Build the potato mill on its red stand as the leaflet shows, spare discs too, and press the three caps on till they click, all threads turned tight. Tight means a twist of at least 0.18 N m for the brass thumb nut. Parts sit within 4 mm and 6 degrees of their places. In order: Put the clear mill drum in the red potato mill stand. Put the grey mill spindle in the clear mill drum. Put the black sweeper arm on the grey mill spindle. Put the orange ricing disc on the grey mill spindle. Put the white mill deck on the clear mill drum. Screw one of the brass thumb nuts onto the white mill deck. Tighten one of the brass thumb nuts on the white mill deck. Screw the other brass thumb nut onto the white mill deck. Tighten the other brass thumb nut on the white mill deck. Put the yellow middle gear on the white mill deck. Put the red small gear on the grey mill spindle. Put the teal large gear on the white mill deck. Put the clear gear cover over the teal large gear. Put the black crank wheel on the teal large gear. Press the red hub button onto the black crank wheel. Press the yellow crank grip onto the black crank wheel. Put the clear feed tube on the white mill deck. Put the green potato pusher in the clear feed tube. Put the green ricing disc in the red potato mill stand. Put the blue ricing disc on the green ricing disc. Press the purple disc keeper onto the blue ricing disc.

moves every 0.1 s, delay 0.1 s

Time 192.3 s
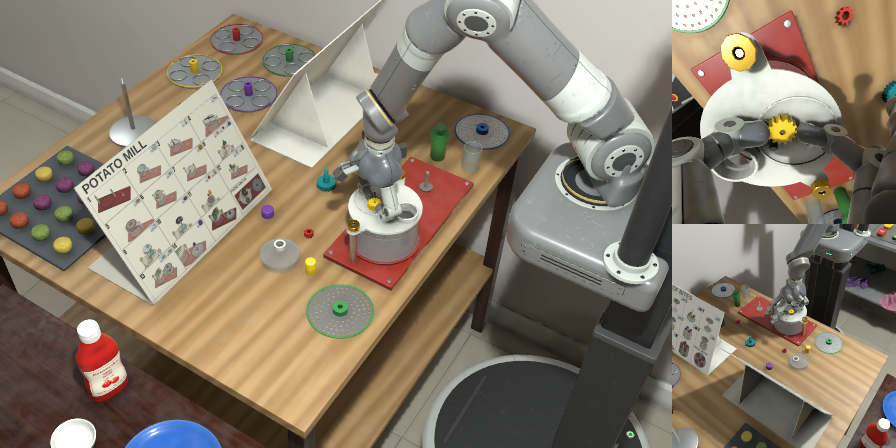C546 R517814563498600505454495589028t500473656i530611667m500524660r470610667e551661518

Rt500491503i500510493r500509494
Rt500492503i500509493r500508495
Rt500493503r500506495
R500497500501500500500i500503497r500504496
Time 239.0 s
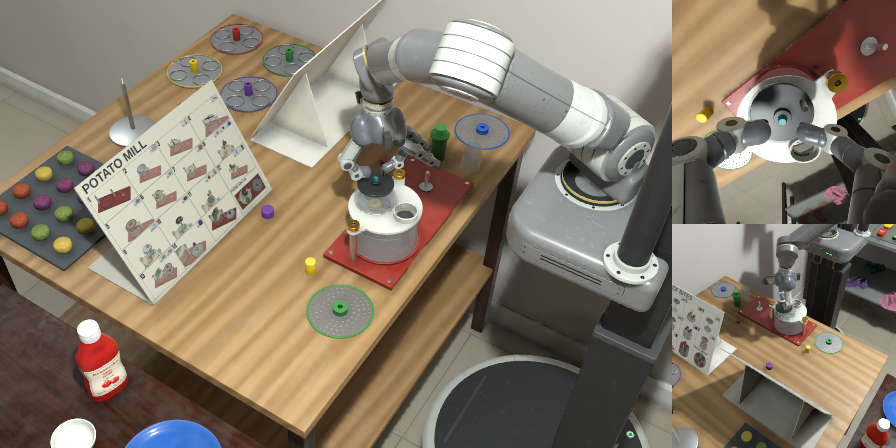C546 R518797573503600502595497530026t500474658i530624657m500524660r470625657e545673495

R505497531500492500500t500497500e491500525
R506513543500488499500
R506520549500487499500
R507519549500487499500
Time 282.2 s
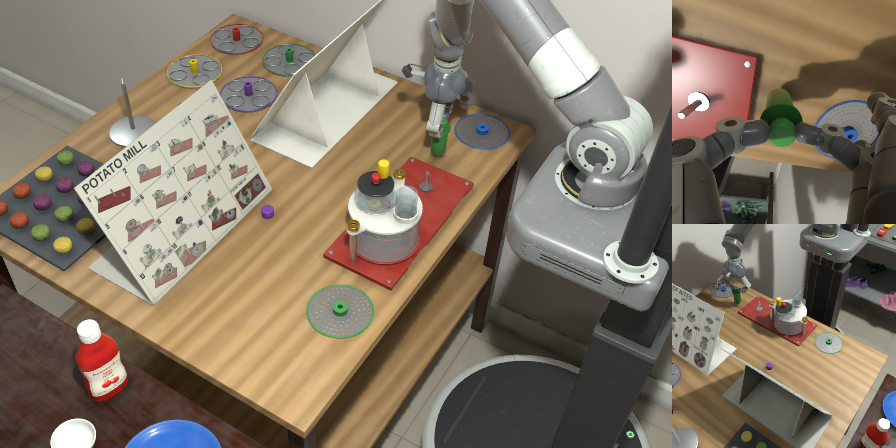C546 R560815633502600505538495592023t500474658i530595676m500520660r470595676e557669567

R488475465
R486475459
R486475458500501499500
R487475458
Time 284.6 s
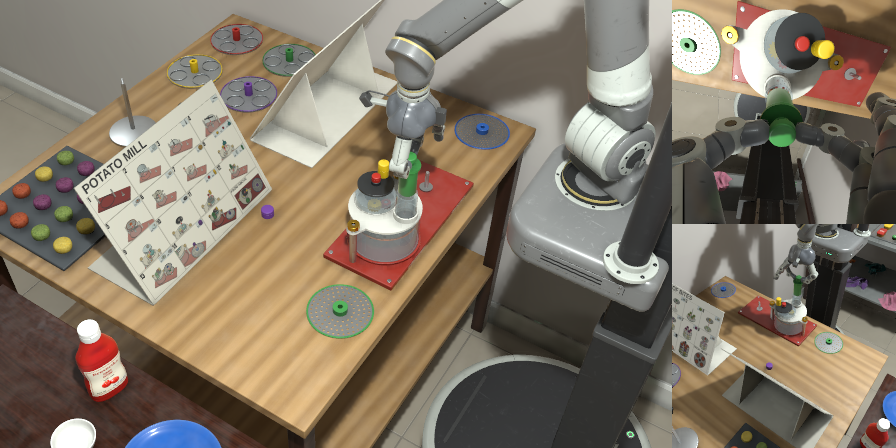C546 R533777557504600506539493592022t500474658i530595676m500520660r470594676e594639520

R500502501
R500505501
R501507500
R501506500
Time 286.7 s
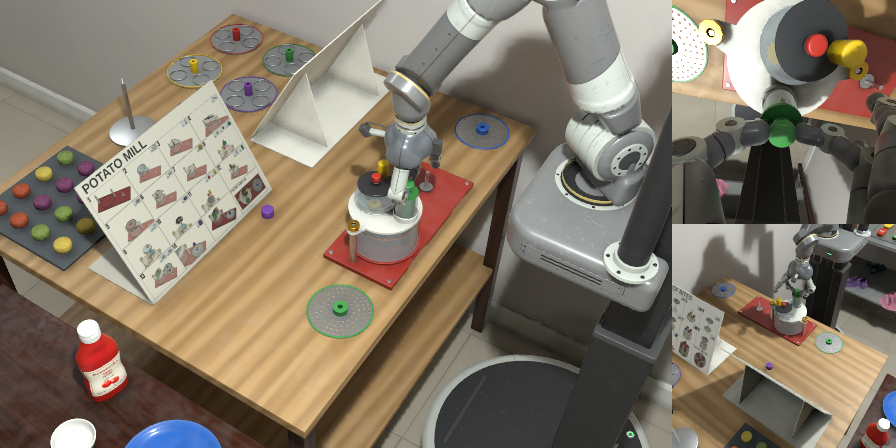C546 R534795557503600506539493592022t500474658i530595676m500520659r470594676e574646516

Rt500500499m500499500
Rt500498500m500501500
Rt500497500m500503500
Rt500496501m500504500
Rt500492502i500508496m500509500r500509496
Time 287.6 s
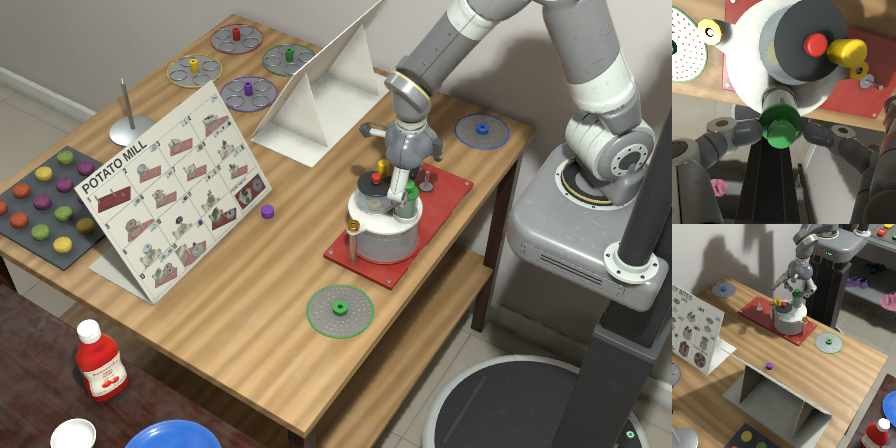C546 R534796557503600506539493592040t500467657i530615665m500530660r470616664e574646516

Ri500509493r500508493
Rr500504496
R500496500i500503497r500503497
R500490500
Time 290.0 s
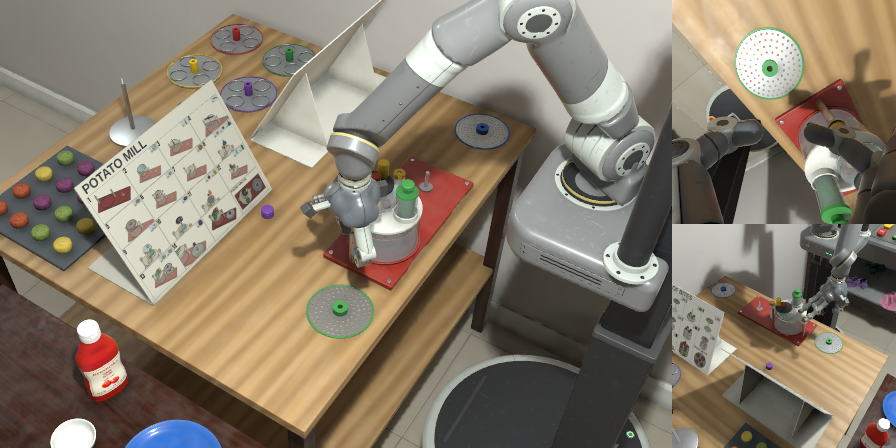C546 R502802519499600505460495592040t500467658i530623659m500530660r470622660e562655502

R488530486499493501500
R493530493
R497528497
R499526500
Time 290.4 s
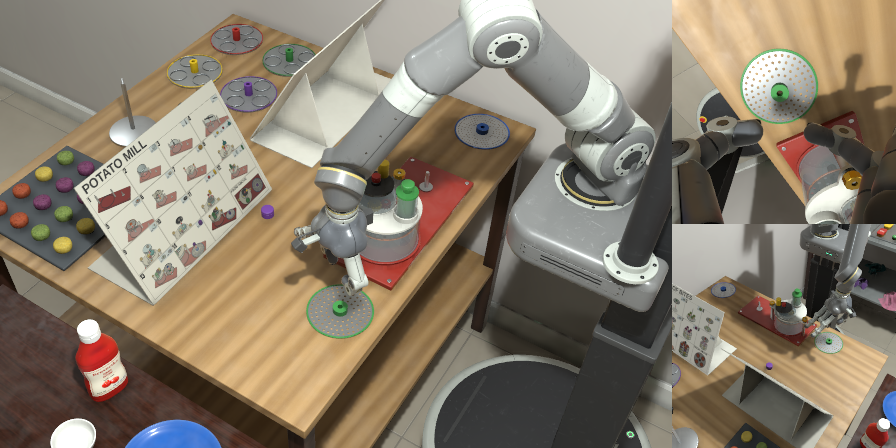C546 R498815514498600505454495589040t500467658i530623659m500530660r470622660e552663500

R500525500
R501525501
R501525501
R500525500
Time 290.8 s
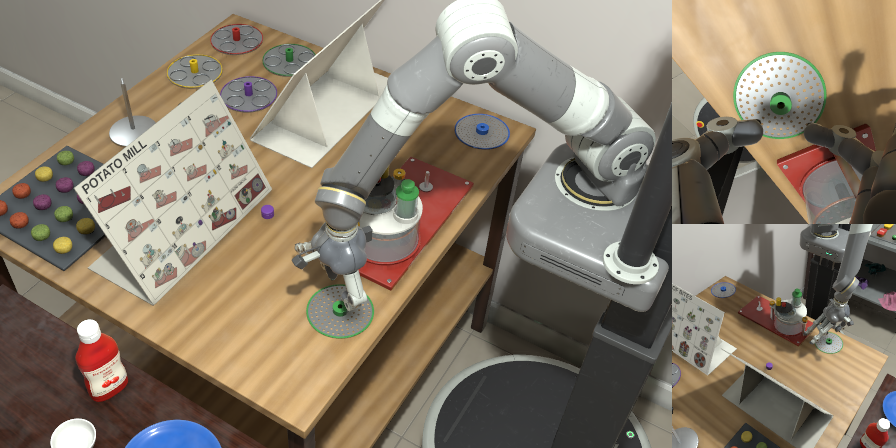C546 R498827514498600505455495589040t500467658i530623659m500530660r470622660e545671501

R500524500
R500521500
R500512500
hold
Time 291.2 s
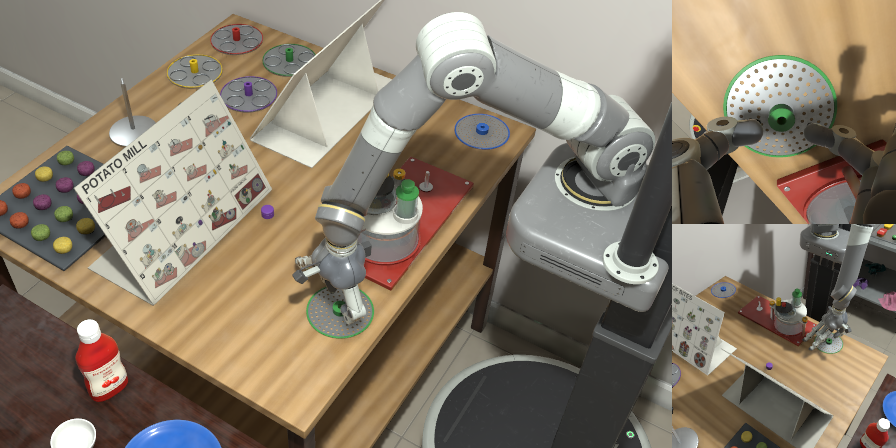C546 R498836514498600504455495589040t500467658i530623659m500530660r470622660e539677502

hold
hold
R500506501
R501513502
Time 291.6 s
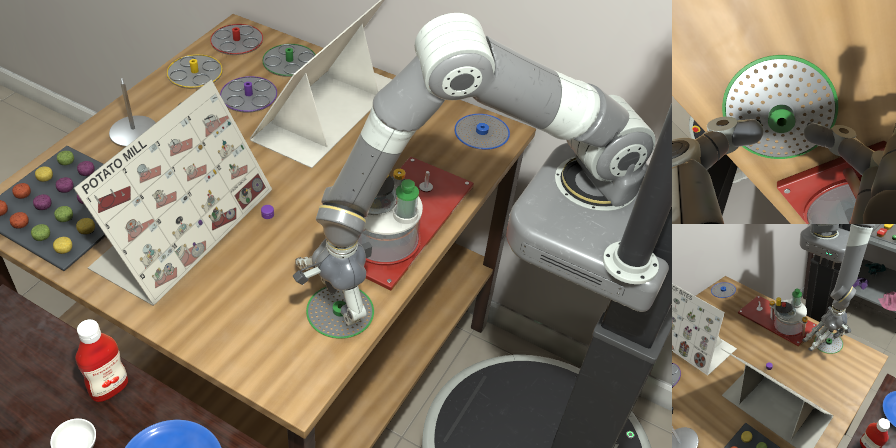C546 R498837514498600504455495589040t500467658i530623659m500530660r470622660e539677502

R501514501
R500512500
R500506500
R500502500
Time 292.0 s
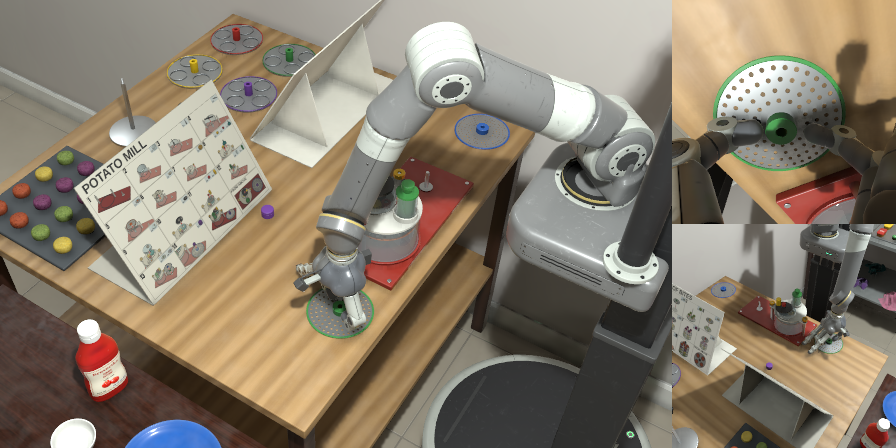C546 R498842515498600504455495589040t500467657i530623659m500530660r470622660e536681503

hold
Rt500500501
Rt500504501i500502498m500496500r500503497
Rt500505501m500495500
R500501501500500500500
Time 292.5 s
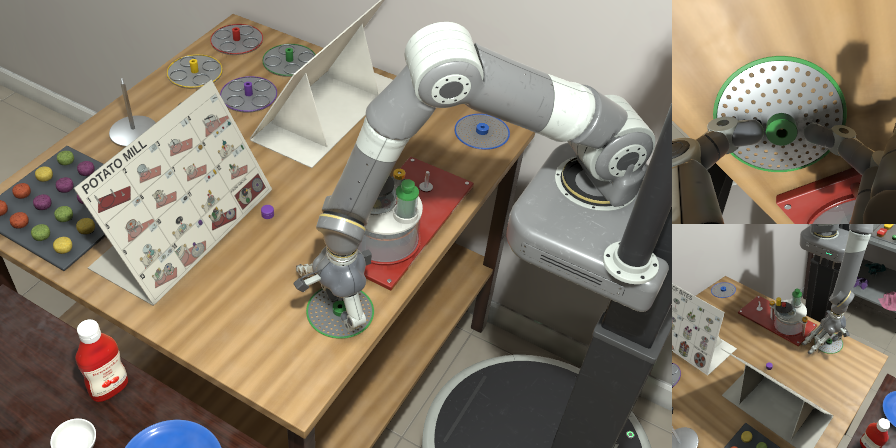C546 R498842515498600504455495589037t500469657i530623659m500529660r470621660e536681503

Rt500504500m500495500
Rt500499500m500495500
Rt500497500m500495500
Rm500495500
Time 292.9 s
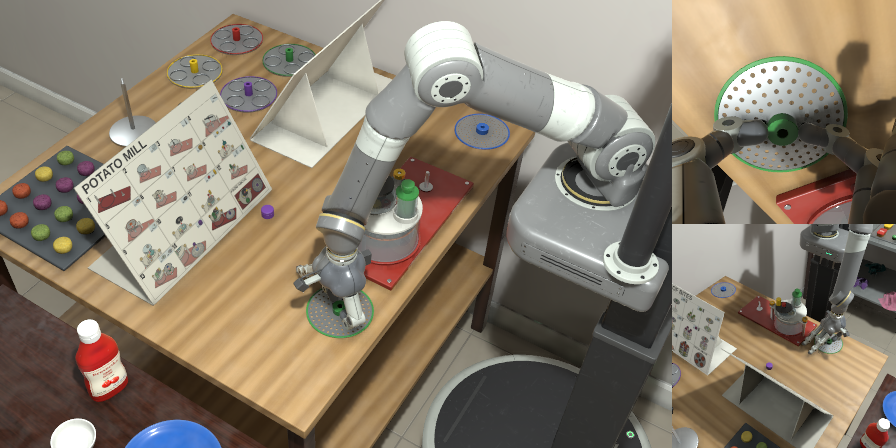C546 R498842515498600504454496589028t500472657i530622659m500523660r470621660e536681503

Rt500501500i500502498m500499499r500503497
Rt500503500i500499500m500496498r500500499
Rt500505499i500495504m500494497r500496503
Ri500493506r500494505
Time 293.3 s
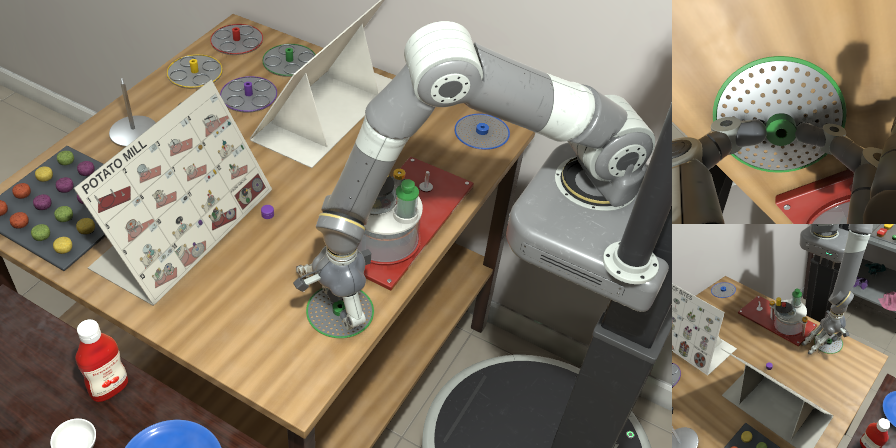C546 R498842515498600504455496589027t500471657i530619662m500521660r470618663e536681503

Rt500505499i500494505m500492497r500495504
R501499500t500505499i500495503r500496503
R501495500i500496503r500496502
R500490500i500498501r500497502
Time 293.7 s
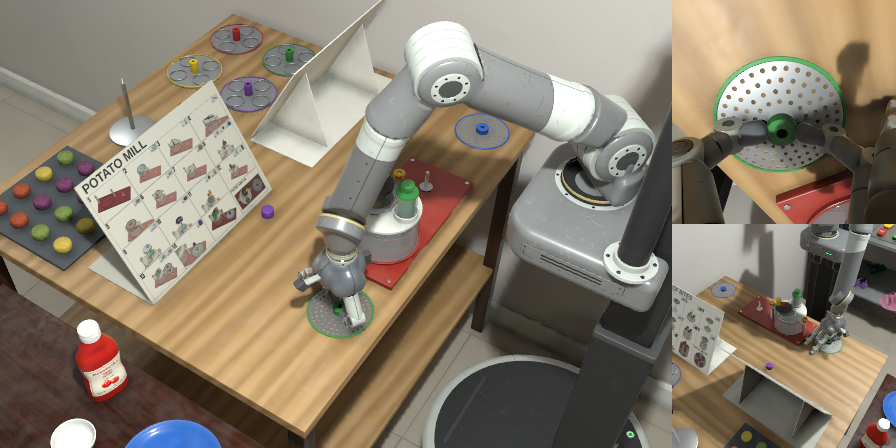C546 R498841515498600504454496589025t500472657i530609670m500521660r470611668e536680503

R499488500
R499489500r500495503
R500494500i500497502r500496502
R501498500i500495503
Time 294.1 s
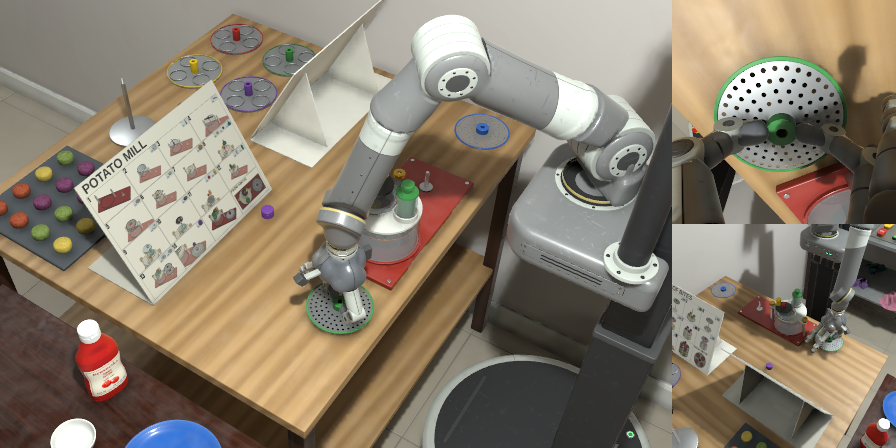C546 R498837515498600504455495589025t500473657i530608670m500521660r470606671e539677503

Rr500497502
Rr500495503
R500497500t500505498i500498501r500496502
R500485500
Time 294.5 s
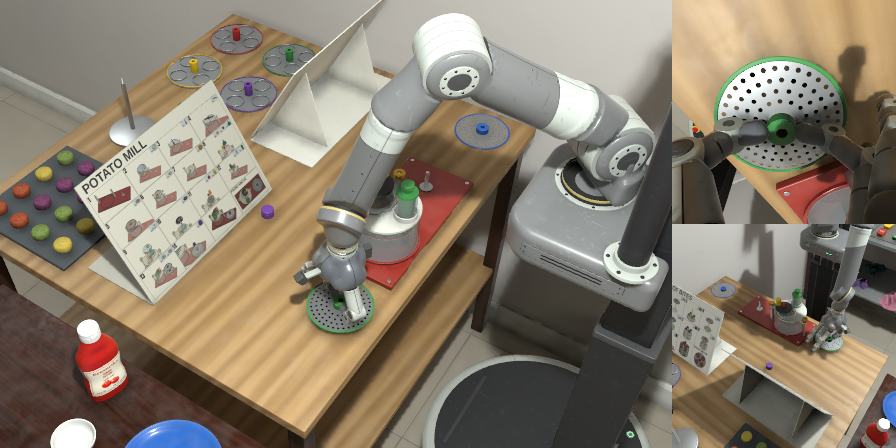C546 R498837515498600504455495589025t500473657i530603673m500521660r470602674e539677502

R500470500
R500457500i500498501r500498501
R500450500
R500447500
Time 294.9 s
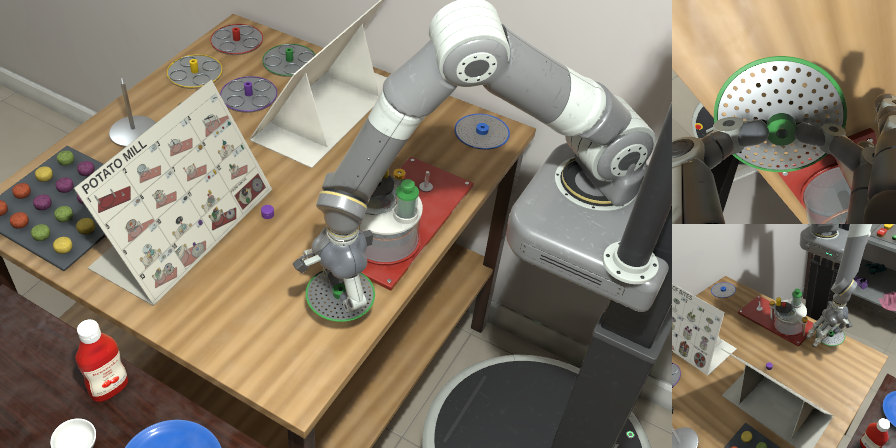C546 R498822515497600504454495589025t500473657i530601674m500521660r470600675e550665502

R500446501
R501446502i500498501r500498500
R503448506
R509455517r500498501
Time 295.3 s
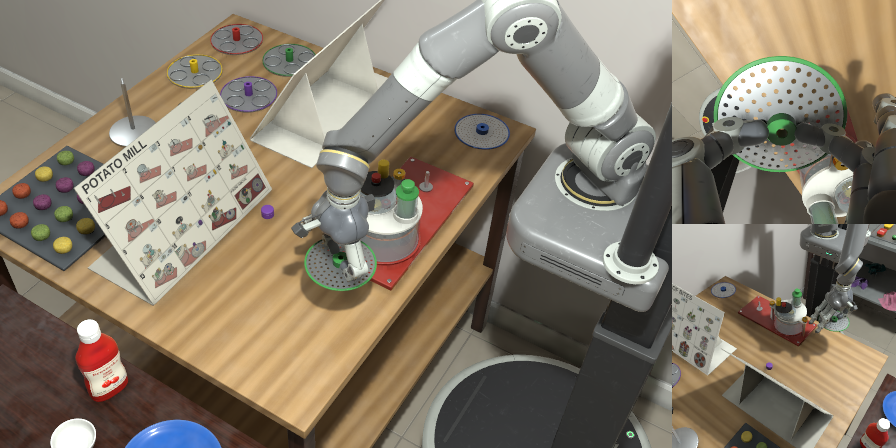C546 R498798515497600504454495589025t500473657i530600674m500521660r470597675e566652504

R516465529
R521480540
R525493546
R526499548500500498500
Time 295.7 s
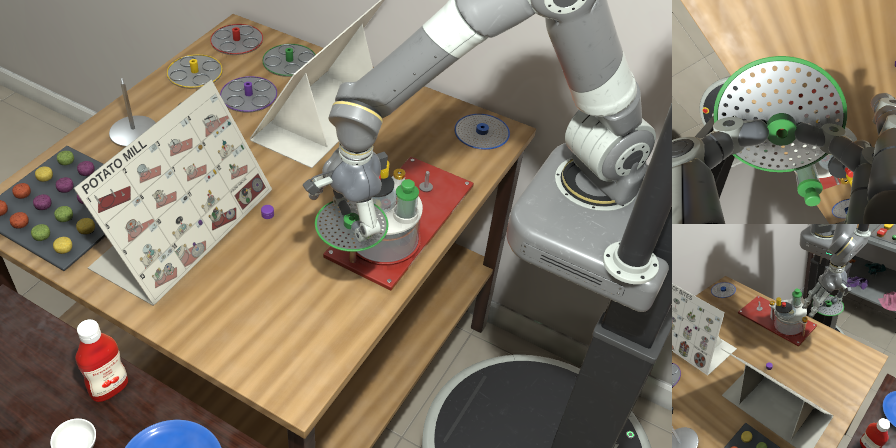C546 R506785529497600504454495589025t500473657i530599675m500521660r470596676e577645513

R526500547
R526501547
R526500547
R526500547e505498514
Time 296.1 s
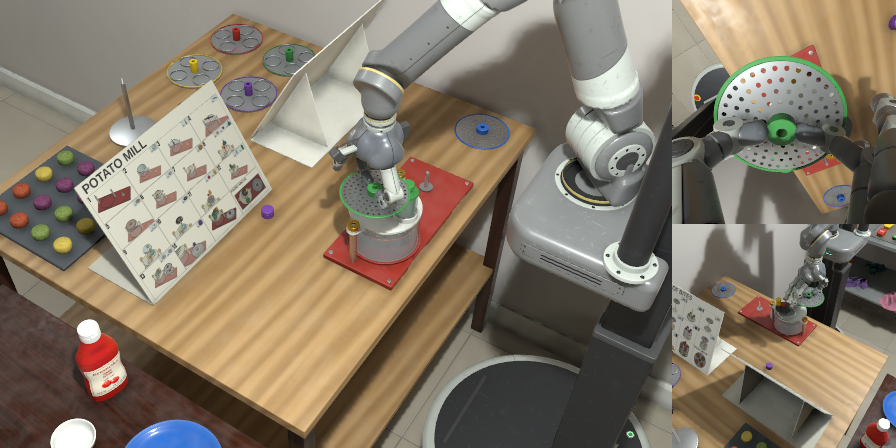C546 R519786550498600503454496589025t500473657i530599675m500521660r470596676e580643521

R526501547e502499513
R526501547
R526501547500500499500
R526500547
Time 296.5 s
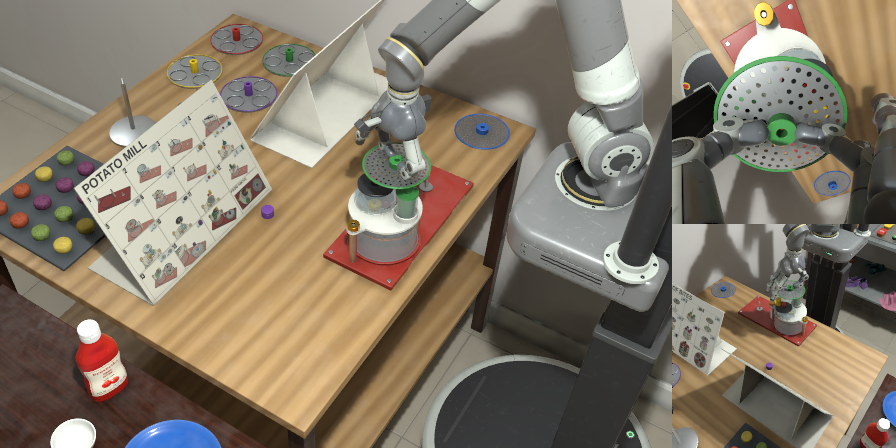C546 R531786571498600503454497589025t500473657i530599675m500521660r470596676e581642528

R525500546
R526502546
R525504545
R521512539
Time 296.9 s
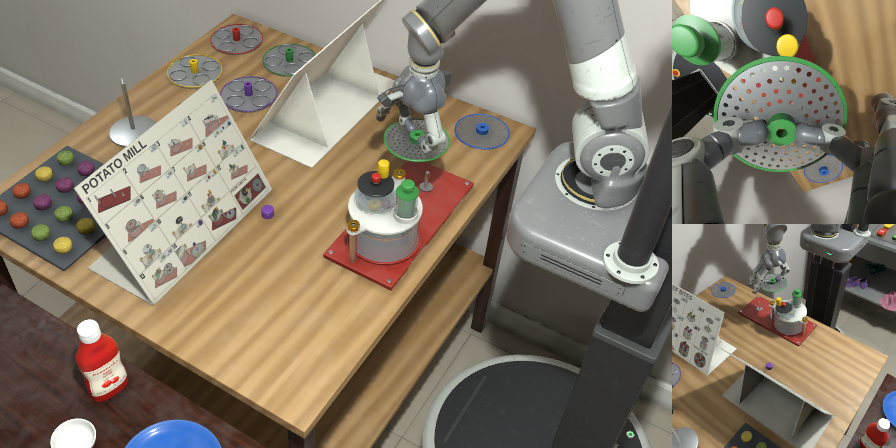C546 R543787592499600503454497589025t500473657i530599675m500521660r470596676e580644537

R517520531
R511526520
R506528511
R504528505
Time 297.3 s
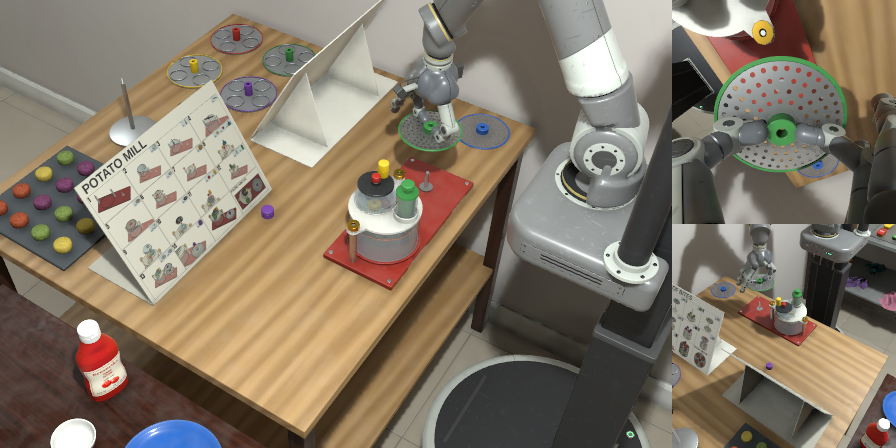C546 R549796604499600502454498589025t500473657i530599675m500521660r470596676e572650548

R501527501
R500526499
R500525499
R501525500e488514515
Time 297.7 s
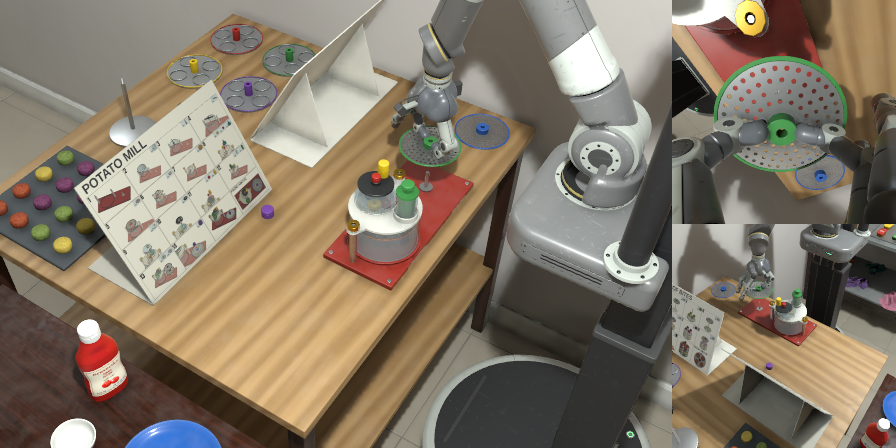C546 R550809604500600503454497589025t500473657i530599675m500521660r470596676e566656555

R500525500
R499523499
R500520500
R501515500
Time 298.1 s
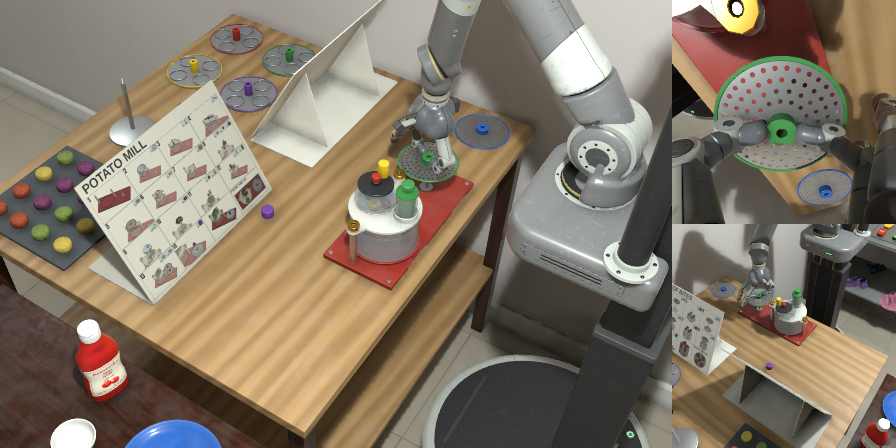C546 R550820604500600503454497589025t500473657i530599675m500521660r470596676e562662562

R501510500
R500504500i500499500m500493498r500499500
hold
hold
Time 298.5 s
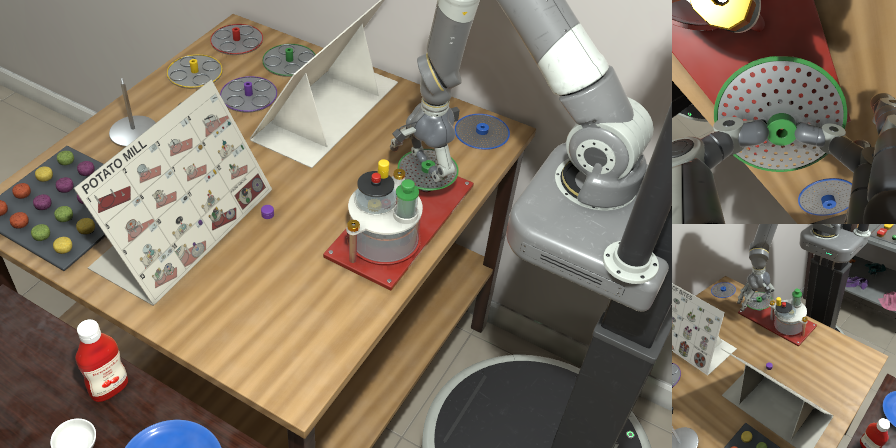C546 R550824604499600503454497589025t500473657i530598675m500521660r470595676e562664564

Ri500497501
R500500500
R500503500
R501506500501500501500
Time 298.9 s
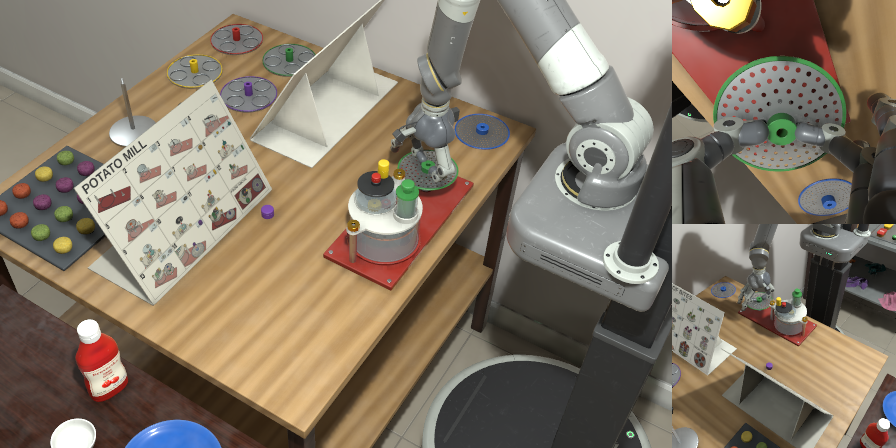C546 R550824604499600503454497589025t500473657i530595676m500521661r470595676e561664565

R501507500502500501500
R500506500
hold
hold
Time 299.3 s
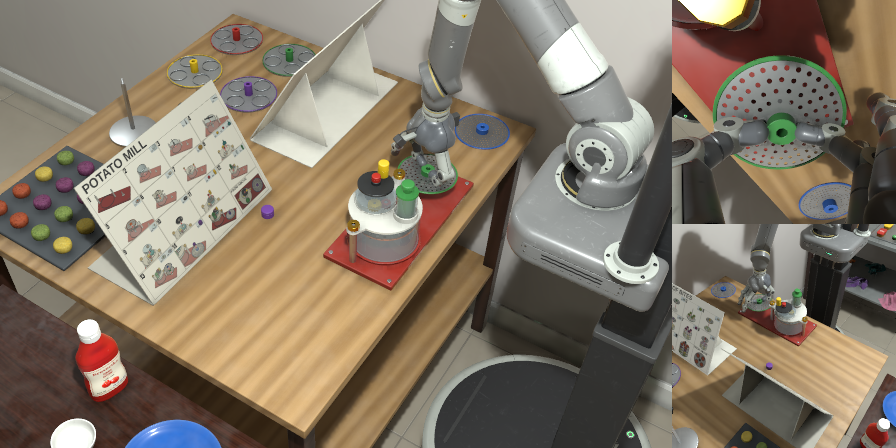C546 R550827604498600505454495589025t500473657i530595676m500521661r470595676e562666567

R500500500
hold
R500501500
R500506500
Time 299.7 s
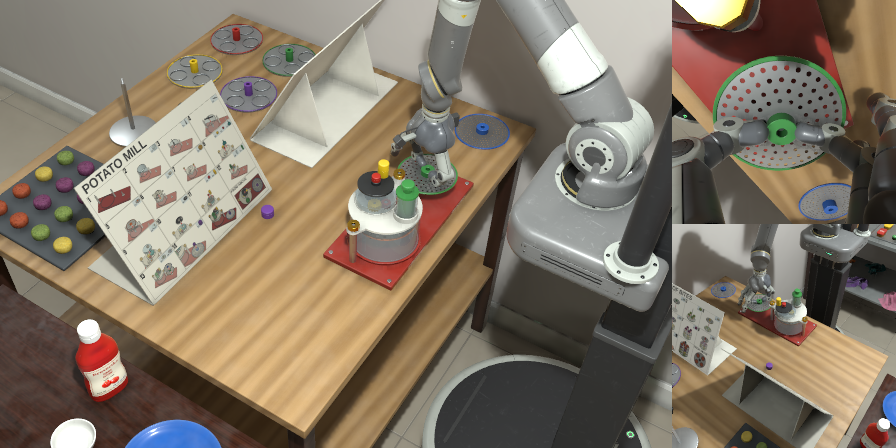C546 R550827604498600505454495589025t500473657i530595676m500521661r470595676e562666567

R500512500
R500515500
R500515500
R501514500
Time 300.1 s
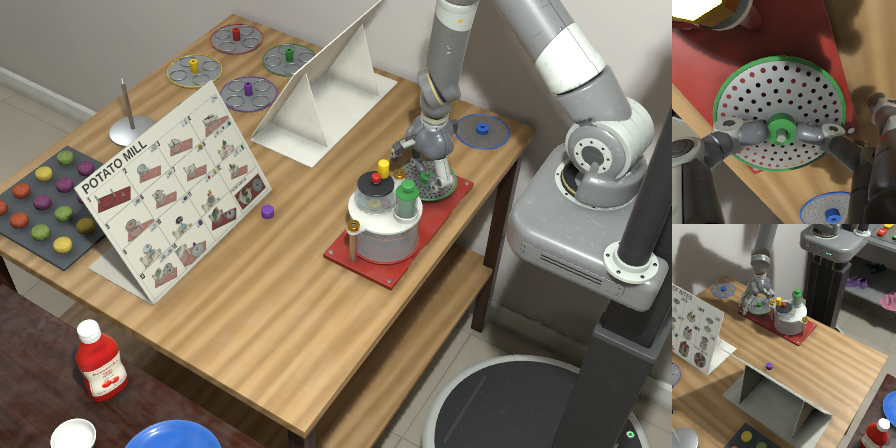C546 R550834604498600505454495589025t500473657i530595676m500521661r470595676e560670572

R501513500
R500508500
hold
R500501500499500500500
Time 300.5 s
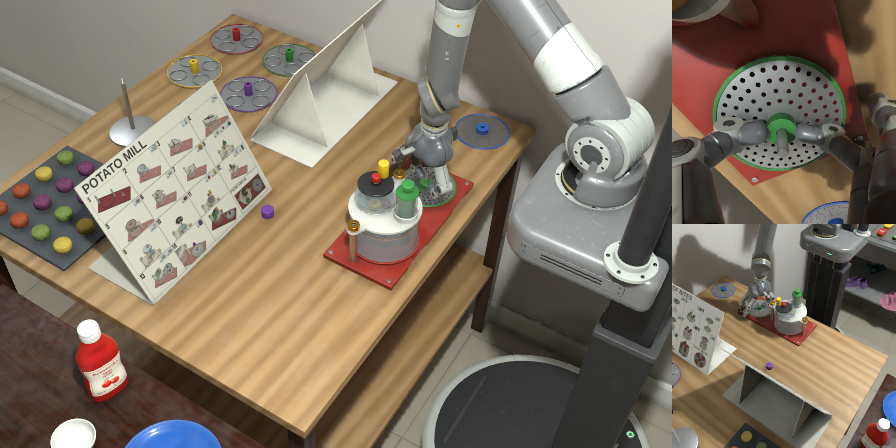C546 R550837604498600506455494589025t500473657i530595676m500521661r470596676e560673575

hold
Rt500504498m500495497
Rt500501499m500498499r500499500
Rt500499500m500501500r500499500
Rt500498500m500502500r500500501
Rt500497500m500503500r500500501
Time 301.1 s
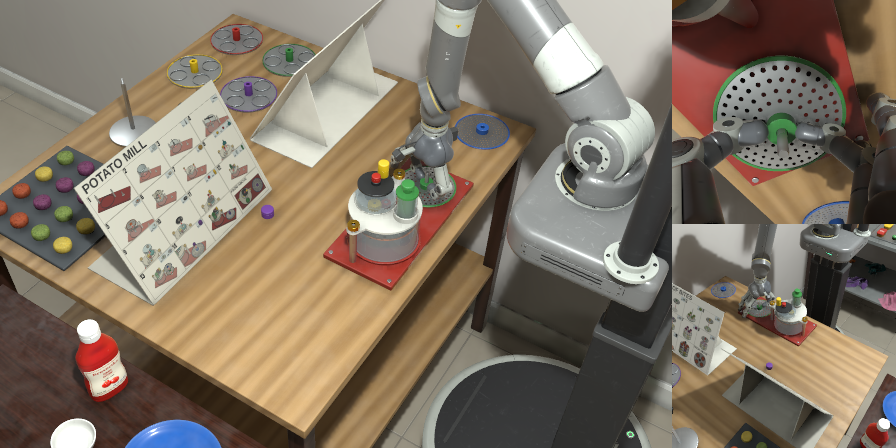C546 R550837604498600505455494589029t500471657i530595676m500523661r470597675e560673575

Rt500495500m500504500
Rr500499500
Rt500499500r500500499
Rt500501500
Rr500498500
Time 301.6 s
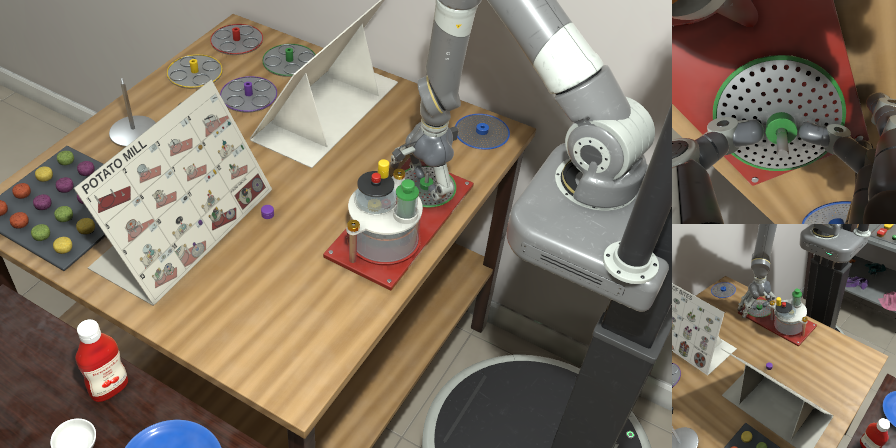C546 R550837604498600505455495589035t500468657i530595676m500526661r470598674e560673575

R500499500r500497501
R500491500
R500484500r500497502
R500488500i500510495m500502499r500508497
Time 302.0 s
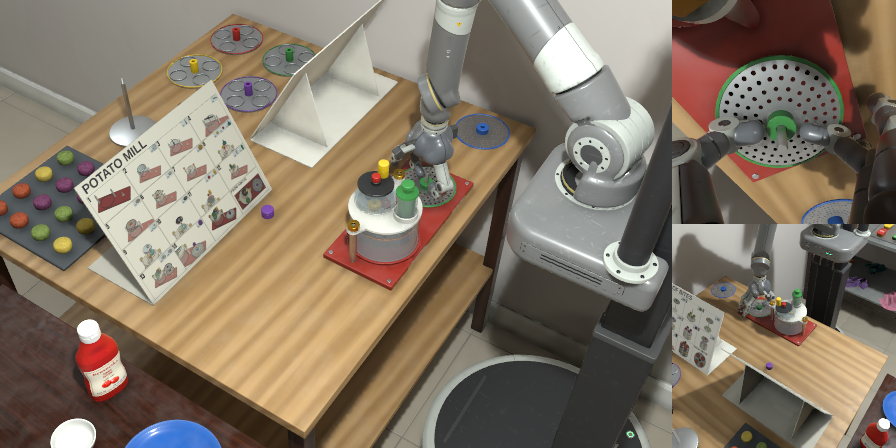C546 R550833604498600505455495589034t500469657i530595676m500526661r470595675e561670573

R500496499i500519489r500518490
Ri500520488r500520488
Rt500501501i500517488r500517488
R501498501t500498500i500512491m500503500r500512491
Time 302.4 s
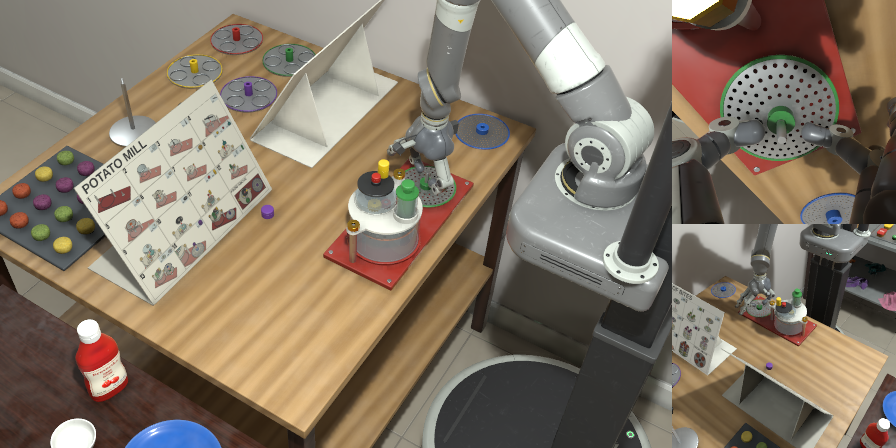C546 R550832604498600505454495589036t500469657i530616664m500528660r470615664e561669571

R502488502i500508494r500508493
R504478506t500498500m500502500r500505496
R513481518500499500500i500502498
R522491531r500502499
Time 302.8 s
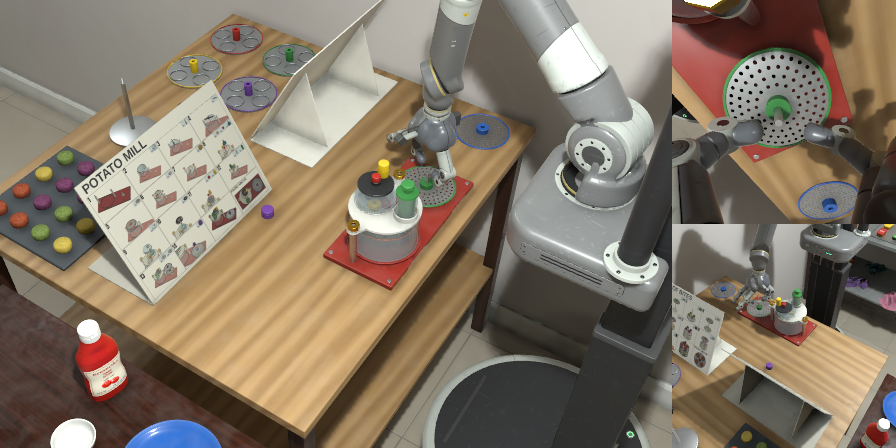C546 R553825608498600505454495589040t500467658i530624658m500531660r470624657e564665569

R527501539499499500500
R529506540499498500500i500503497
R528507538500498500500e515511527
R528507538501498500500e514512525
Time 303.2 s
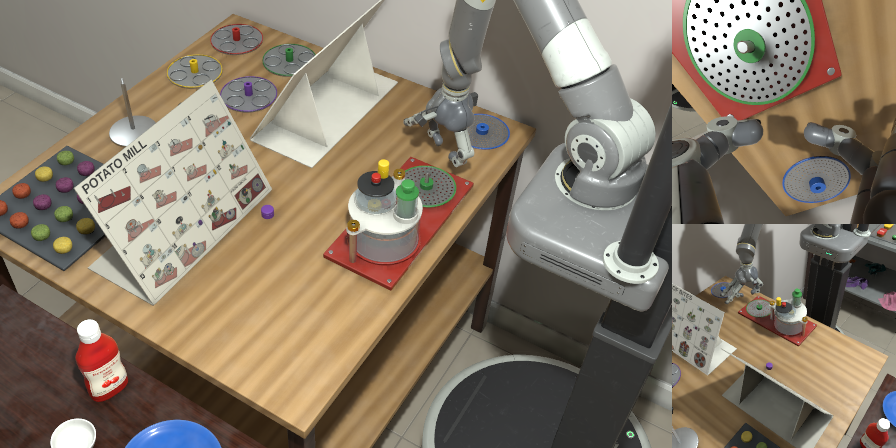C546 R566827625498600504452496587040t500467658i530622660m500531660r470625657e572668581

R528507539
R528507539500499500500
R529508539500498500500
R528507539500498500500
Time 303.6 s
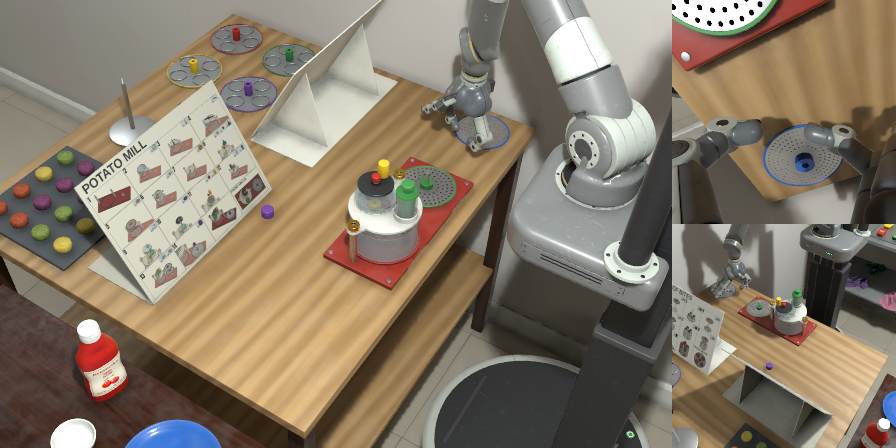C546 R578830642498600503449496586040t500467658i530622660m500531660r470625657e580675592

R527507538
R526507536501499500500
R520509528501498500500
R513510518
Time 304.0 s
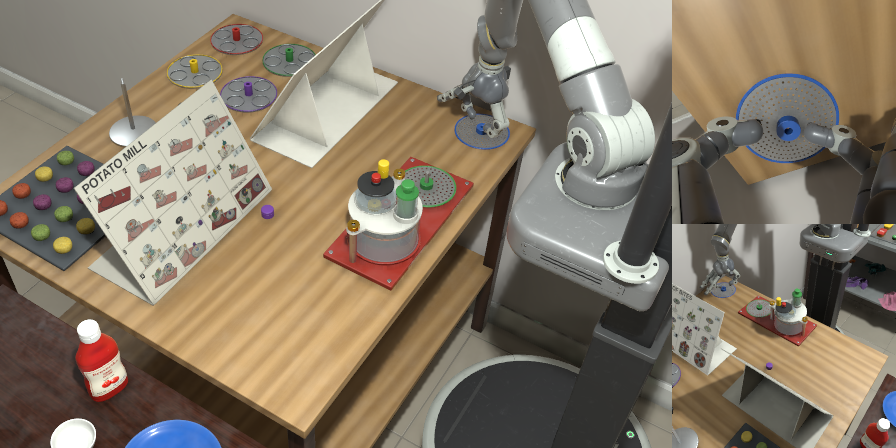C546 R590834657498600503447496585040t500467658i530622660m500531660r470625657e587682601

R506506508
R502502502
hold
hold
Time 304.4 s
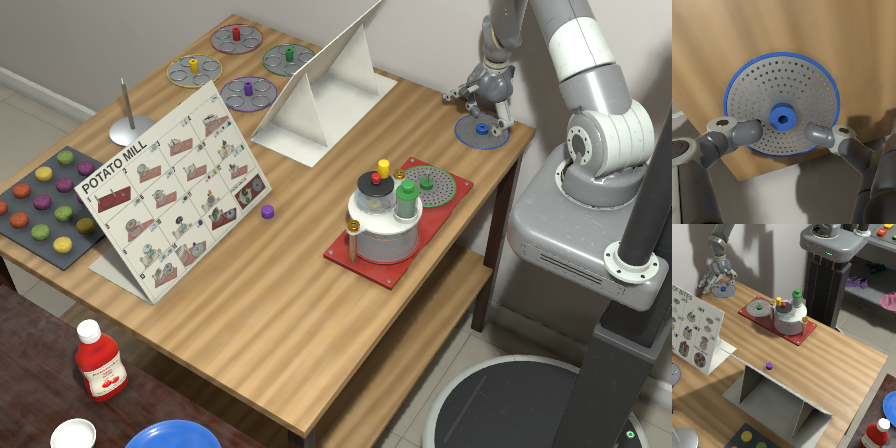C546 R592836660498600504447496585040t500467658i530622660m500531660r470625657e588684602

R498506500
R498513501
R499514501
R500512500
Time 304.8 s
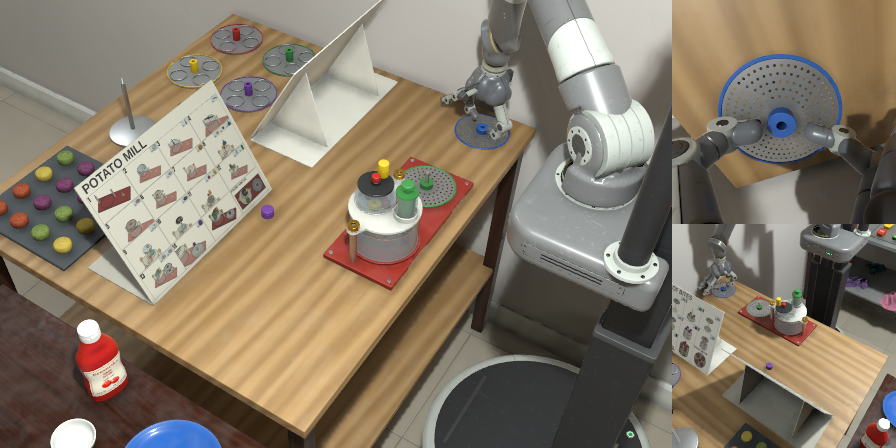C546 R591840660498600504447496585040t500467658i530622660m500531660r470625657e588688604

R500507499
hold
hold
Rt500504501i500503497m500496500
Rt500505501m500495500
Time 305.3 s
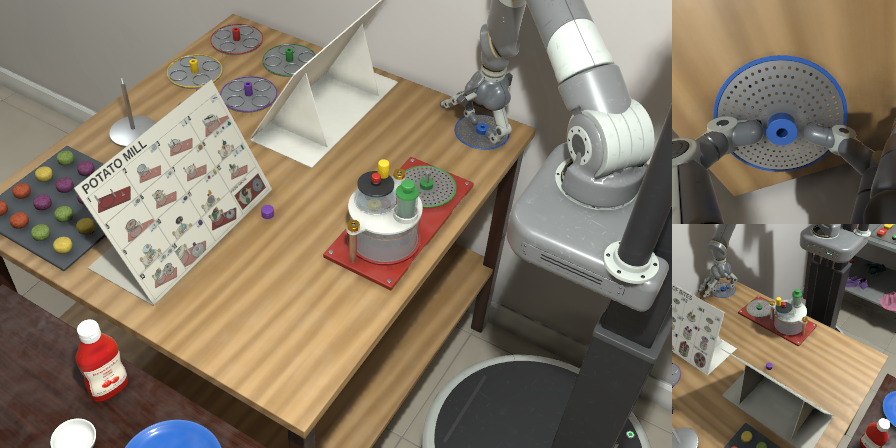C546 R591842660498600504447496585040t500467657i530622660m500531660r470625657e588689605

Rm500495500
Rt500504500m500495500
Rm500495500
Rm500495500
